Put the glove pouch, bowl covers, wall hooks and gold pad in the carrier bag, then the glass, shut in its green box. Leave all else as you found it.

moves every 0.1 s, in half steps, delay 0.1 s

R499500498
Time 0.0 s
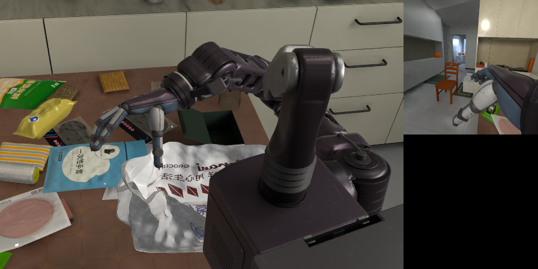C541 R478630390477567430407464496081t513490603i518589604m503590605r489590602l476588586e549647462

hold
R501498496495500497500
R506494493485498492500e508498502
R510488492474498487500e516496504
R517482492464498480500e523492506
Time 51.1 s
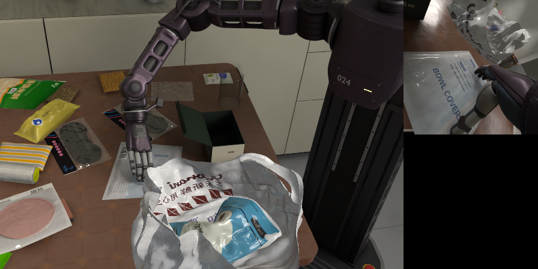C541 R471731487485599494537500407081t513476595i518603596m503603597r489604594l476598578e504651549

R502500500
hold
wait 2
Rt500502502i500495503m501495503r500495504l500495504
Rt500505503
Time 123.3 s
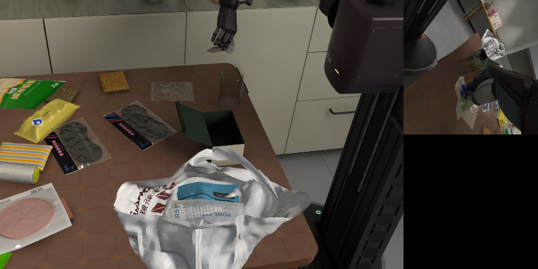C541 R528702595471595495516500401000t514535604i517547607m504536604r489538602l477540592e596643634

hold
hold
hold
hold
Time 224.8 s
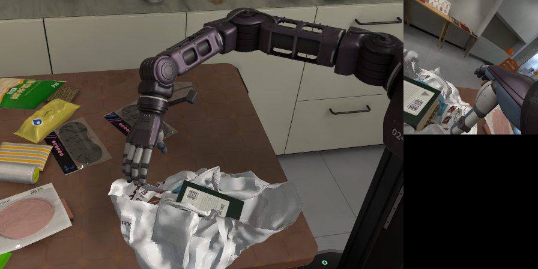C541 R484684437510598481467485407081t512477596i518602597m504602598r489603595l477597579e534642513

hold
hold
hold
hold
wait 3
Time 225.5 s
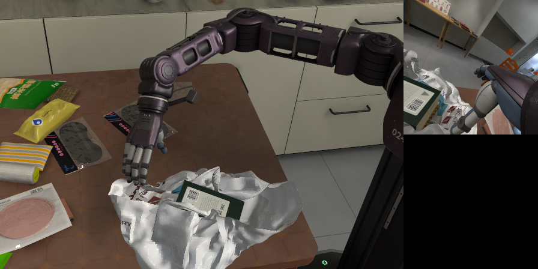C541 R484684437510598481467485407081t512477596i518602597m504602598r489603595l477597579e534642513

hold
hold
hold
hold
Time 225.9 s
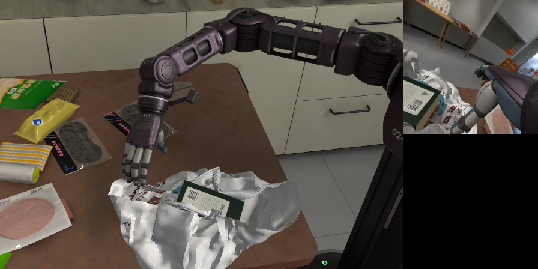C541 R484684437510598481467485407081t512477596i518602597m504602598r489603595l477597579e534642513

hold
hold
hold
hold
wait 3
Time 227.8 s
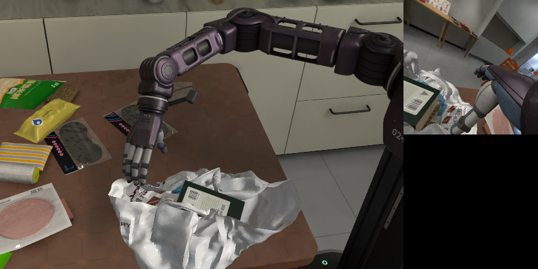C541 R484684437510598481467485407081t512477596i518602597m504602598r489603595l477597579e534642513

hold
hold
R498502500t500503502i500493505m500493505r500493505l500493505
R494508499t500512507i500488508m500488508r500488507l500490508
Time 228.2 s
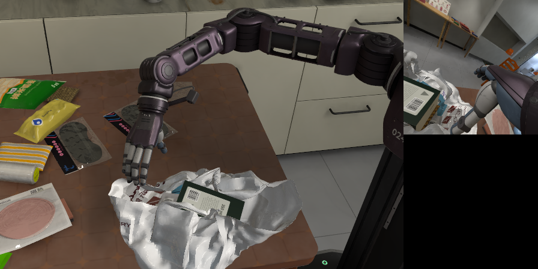C541 R484684437510598481467485407081t512477596i518601597m504602598r489602595l477596579e534642512

R486518497500500498500i500487507m500487506r500487506l500485509
R483526496t500509504i500485504m500486503r500487503
R477532494502502499500t500513503i500488502m500487501r500489501
R477534494t500512501i500489500m500487500r500486501l500495502
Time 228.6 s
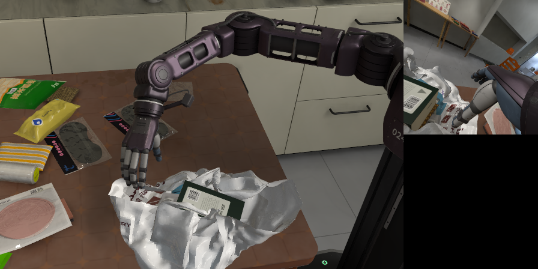C541 R481688436511598481467485407081t512490603i518584605m504585605r489586602l477581589e532645508

R477534494502500499500t500507501i500487500m500488500r500487500l500485502
R476532496t500506500i500487500m500488500r500488500l500483502
R480534497t500512500i500487500m500488500r500488500l500487500
R486536497502502500500i500488500m500488500r500488500l500494500
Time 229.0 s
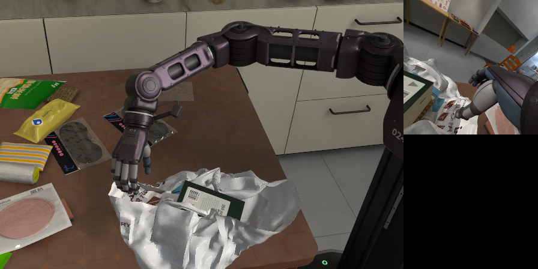C541 R476695435512598482467487407054t512501605i518568605m504569605r489570602l477564592e530648502

R494538499t500511500i500489500m500488500r500488500l500495500
R500540498t500511500i500495500m500495500r500495500l500496500
R502540500t500511500i500497500m500496500r500496500
R504542501t501502500i500498500
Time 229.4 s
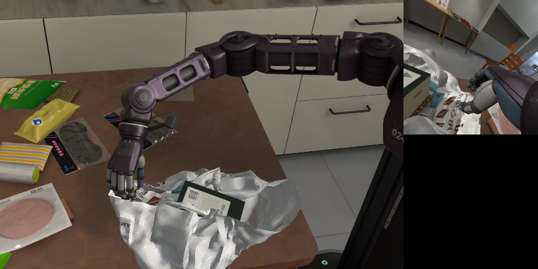C541 R474703435512598483466488407028t512516605i518557605m504557605r489558602l477558592e530653499

R502542499t501510498i500492499m500495499
R502546499t501505499i500498499m500498499r500497500l500498500e502520486
R502550499t501516496i500494498m500496499r500494500l500494500e502520484
R502552500t499499501i500504501m500502501r500501500l500501500
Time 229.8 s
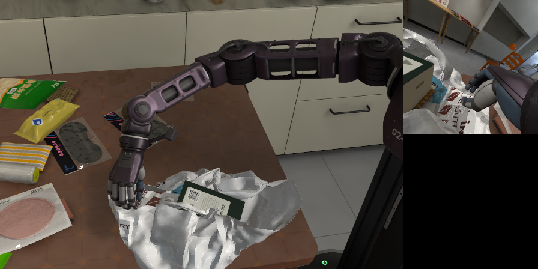C541 R474712435512598483466488407015t513525603i518551604m504553605r489554602l477557592e530657496

R502552500l500502500
R504552501
R504546499
R502540499
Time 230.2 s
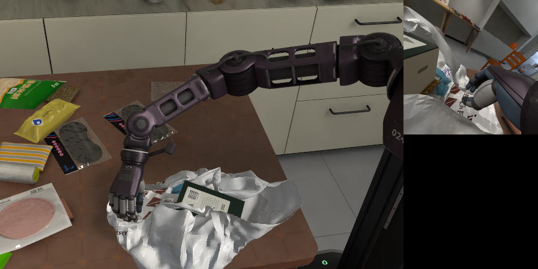C541 R474722435512598483466488407019t512524604i518555605m504555606r489556602l477557592e531663492

R502532499
R504528499
R502518500
R502512500
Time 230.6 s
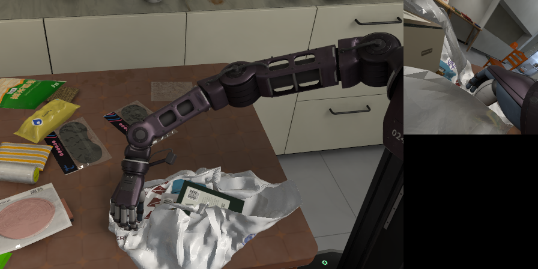C541 R474729435512598483466487407019t512523605i518555606m504555606r489556602l477557592e532666488

R502506499
Rl499501500
hold
hold
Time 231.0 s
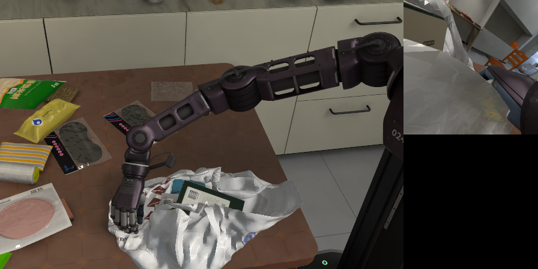C541 R474730435512598483466488407019t512523605i518555606m504556606r489556602l477558592e532667487

hold
hold
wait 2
R502502500
R502504500
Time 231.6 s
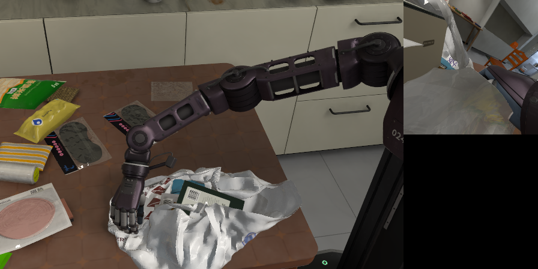C541 R474730435512598483466488407020t512523605i518555606m504556606r489556602l477558592e532667487

R502506500
R502504500
R504504499m499500499
R505504505500504500500
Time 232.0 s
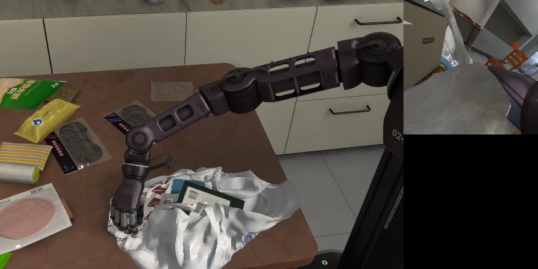C541 R474731435512598482466487407019t512523605i518555606m504556606r489556602l476558592e532667486

R506504518500510500500t501500500
R510504527500514500500
R511504532500518500500
R512504532500518500500t500496501
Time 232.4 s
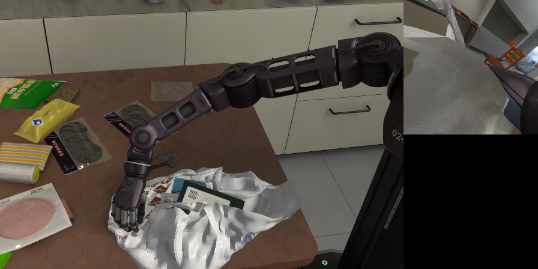C541 R475731438510598482460487409016t513527604i518556606m503556605r489556602l476558592e533667495

R512504532500518500500t500495501
R515504531500516500500t499494501
R515504531500516500500t499493501
R517504529500516498500t499492501
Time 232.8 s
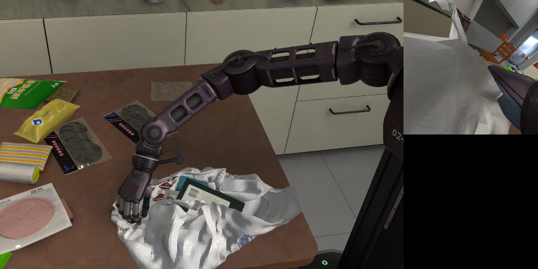C541 R476731444508598480449487415015t514528603i518556606m503556605r489556602l476558592e535664505

R517504529500518498500t499491502
R517506529500518500500t498490502
R520506528502518500500t498490502
R522506528502516500500t498489502
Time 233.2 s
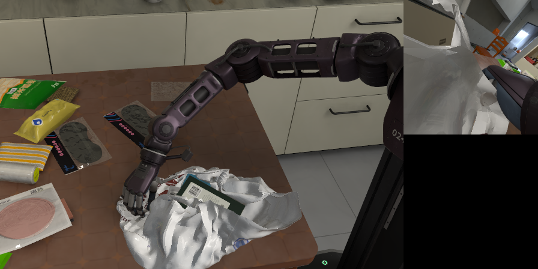C541 R479731449505598479439487422016t513527603i518556606m503556605r489556602l476558592e537661513

R522506528500516498500t498488502
R522506528500516498500t498487502
R522506526500518498500
R525506525500518500500t498487502
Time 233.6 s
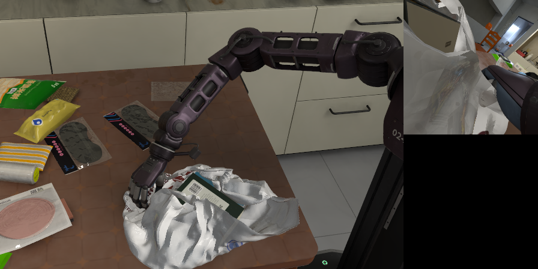C541 R482731454503598479431487429017t513526604i518555606m503556605r489556602l476558592e538656518

R527506525500518498500t499486502
R530508522500516498500
R531506522500516498500t499486502e526512537
R531506522502518500500t498486502
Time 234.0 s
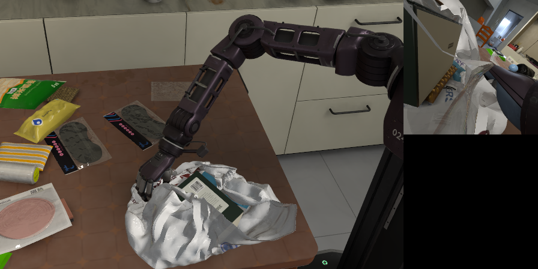C541 R485731458502598478424487437018t513525604i518555606m503556605r489556602l476558592e539650520

R529506530504522501500t500485502
R526506529503522503500
R528508521500518500500t499483502
R528510520500516500500t499484501
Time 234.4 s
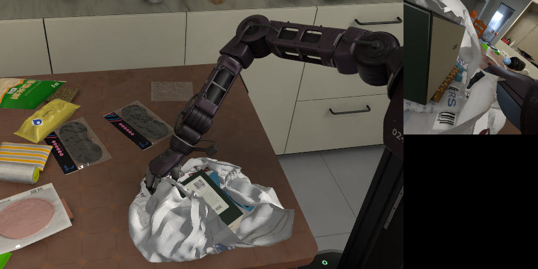C541 R490731462498598479416487447019t513524605i518555606m503556605r489556602l476558592e545655529

R528508520500516498500
R530508518500518498500
R531508516500518500500m501500501
R524508512500514500500t499488501
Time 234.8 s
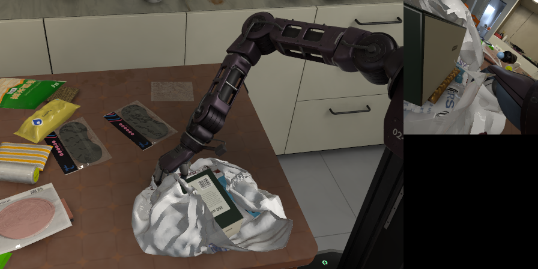C541 R495731466496598479410487457022t513521605i518555606m503555605r489556602l476558592e549655533

R515508506t499489501
Rt499490501
hold
Rt499491501
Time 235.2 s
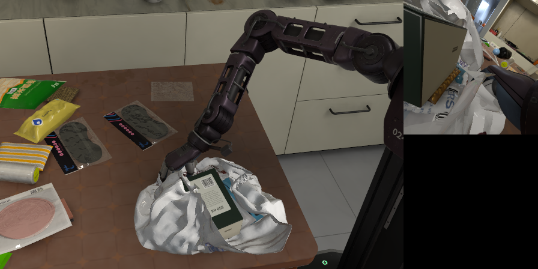C541 R497731467495598479409487461023t513520605i518555606m504555606r489556602l476558592e549654534

Rt499492501
Rt499493501
hold
hold
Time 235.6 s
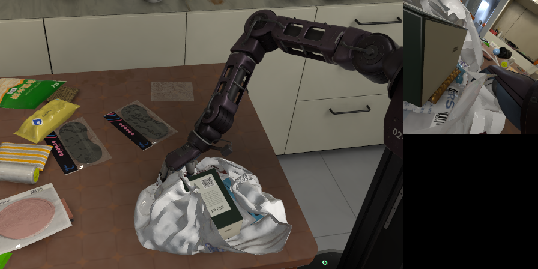C541 R497731467495598479409487461022t513521605i518555606m504555606r489556602l476558592e549654534

Rt499494500
hold
Rt499495500
hold
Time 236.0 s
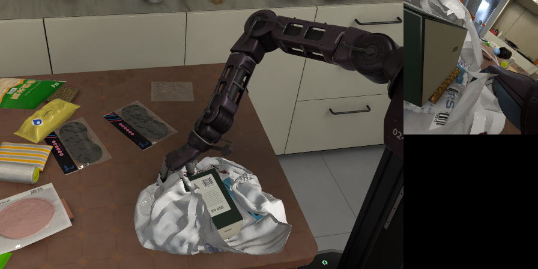C541 R497731467495598479409487461022t513521605i518555606m504555606r489556602l476558592e549654534

Rt499496501
hold
hold
Rt499497501
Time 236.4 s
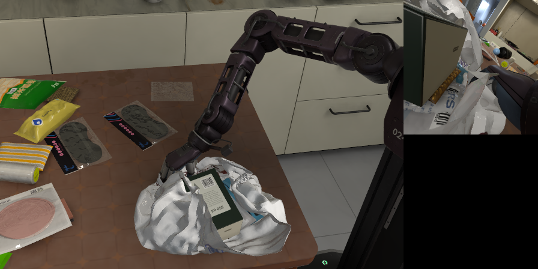C541 R497731467495598479409487461021t513521605i518555606m504555606r489556602l476558592e549654534

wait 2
Rt499497500
hold
Rt499498500
hold
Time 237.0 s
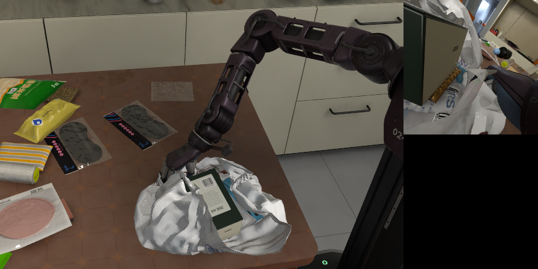C541 R497731467496598479409487461021t513522604i518555606m504555606r489556602l476558592e549654534

hold
Rt499499501
hold
hold
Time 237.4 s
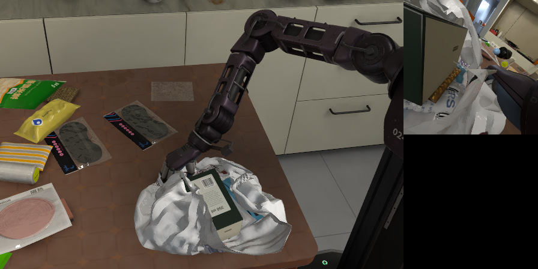C541 R497731467496598479409487461020t513522605i518555606m504555606r489556602l476558592e549654534

Rt499499500
hold
Rt499499500
Rt499500500
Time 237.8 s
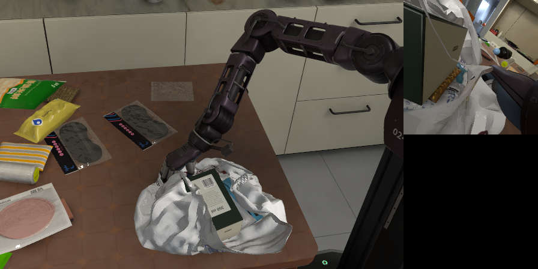C541 R498731467496598479409488461020t513522605i518555606m504555606r489556602l476558592e549654534

R500506498
R503506495
R508506492502502500500
R512506486502504500500
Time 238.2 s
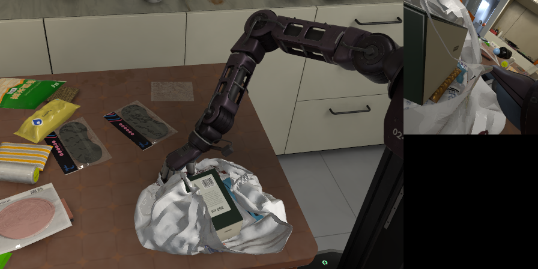C541 R498731467495598480408488462019t511523604i518555606m504555606r489556602l476558592e549654534

R517506482500504500500
R519506480500504500500
R521506481500504500500t502498501
R519504480500504500500t502497501
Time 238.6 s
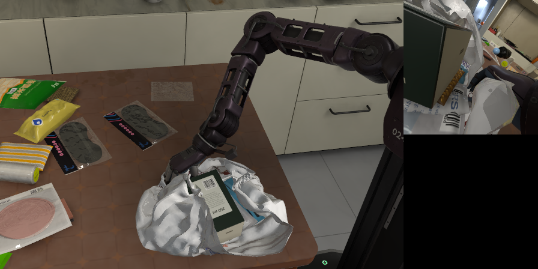C541 R501731464494598480407488464017t511526604i517556606m504555606r489556602l476558592e549656533

R519506480498504500500t503496501
R517506482498504500500t503495501
R516506486500504500500
Rt503494501
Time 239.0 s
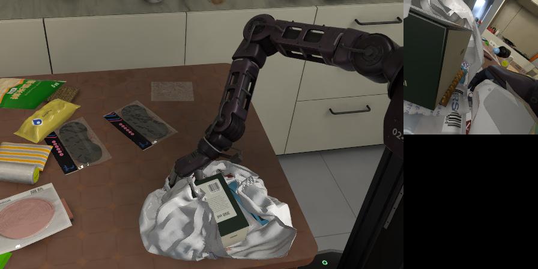C541 R503731462494598480406487467017t511526604i518556606m504555606r489556602l476558592e549657533

Rt503494501i500499499
Rt503493501
hold
Rt503493501i500501500
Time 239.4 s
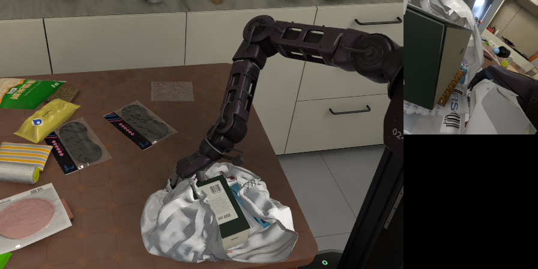C541 R504731461493598480406487467018t513525604i518555605m504555606r489556602l476558592e549657532

Ri500501501
hold
Rt500502500i500499500m500498499r500494500l500494500
Rt500510498i500495499m500496499
Rt501513497i500494498m500495499
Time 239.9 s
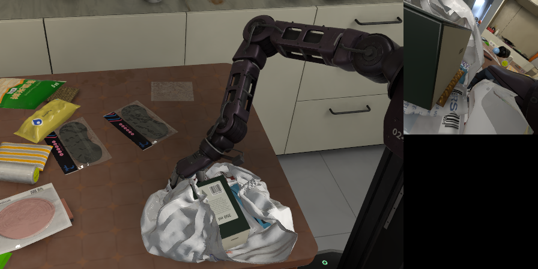C541 R504731461494598480406487467017t513525604i517555605m504554605r489553602l476555592e549658532

R503504497t501509498r500497500l501497500
Rt500491502i500503501m500503501r500499500l500499500
Rt499486504i500506502m499505501r500505500l500506500
Rt499486503m499506501r500508500
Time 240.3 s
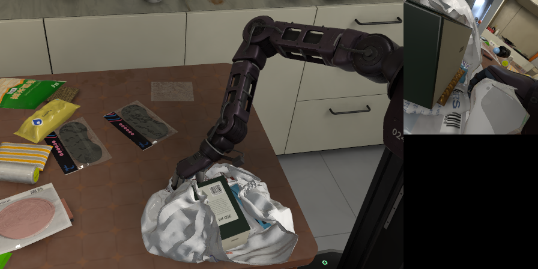C541 R504732461494598480406487467009t513530603i517552605m504552605r489550602l477552592e549658532

Rt499488502i500504501r500506500
Rt499488502m500501500r500502500
Rt499488502m500499500
Rt499488502i501502500
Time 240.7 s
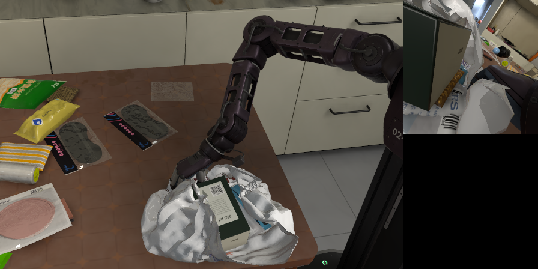C541 R504731461493598480406487467018t513526604i517556606m503557606r489556602l477557592e549658532

Rt500488502
Ri501501500
Rt500488501
hold
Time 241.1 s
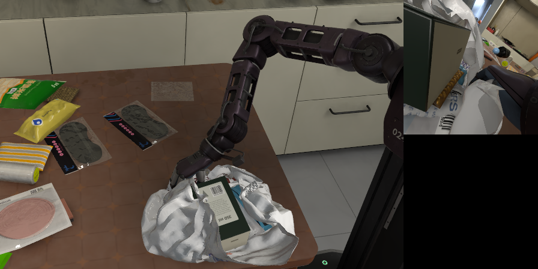C541 R504731461493598480406487467019t513524604i518557606m503556606r489556602l477558592e549657532

Rt499488501
Ri500500499
hold
Ri499500500
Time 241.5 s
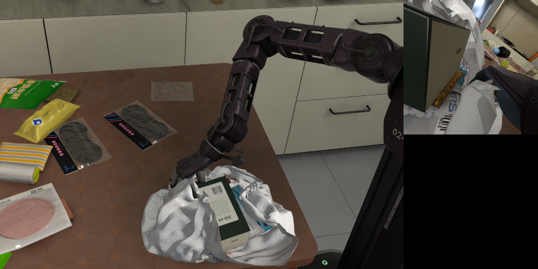C541 R504731461494598480406487467021t513523604i518556605m503556606r489556602l477558592e549657532

hold
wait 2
Rt499491501
hold
Ri501499500
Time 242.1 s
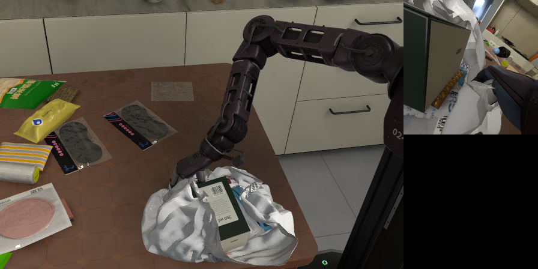C541 R504731461494598480406487467021t513522604i517556605m503556606r489556602l477558592e549657532

hold
hold
R502502499t499492502
R502496500
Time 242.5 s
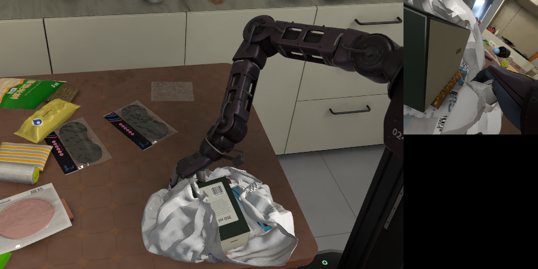C541 R504731461494598480406487467021t513522604i518555605m503556606r489556602l477558592e549657532

R502486500i500501500
R502474500t499495500
R502462500t500500499
R501454502t501503499
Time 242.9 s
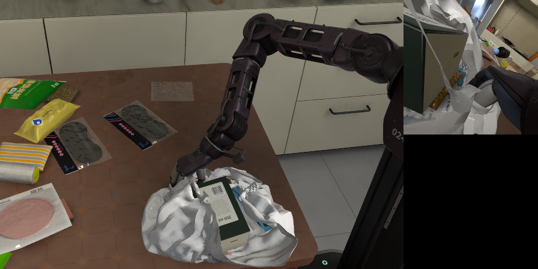C541 R504728461494598480406487468028t511515606i518555605m503556606r489556602l477558592e549655534

R499448504t501506499
R497442503t501506499
R497436505
R499430506t500503500
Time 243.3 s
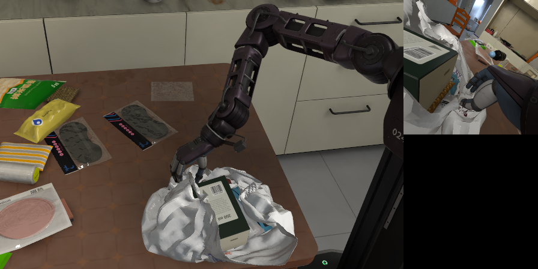C541 R503717462494598480406487467022t513521605i518556605m503556606r489556602l477558592e551649537

R499424506
R496422507
R496422507
R498424508
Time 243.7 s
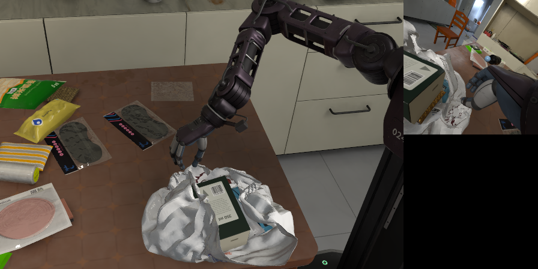C541 R503703464494598480406487467020t513523605i518556605m503556606r489556602l477558592e553642540

R499430506
R497440503
R498458501
R500472502
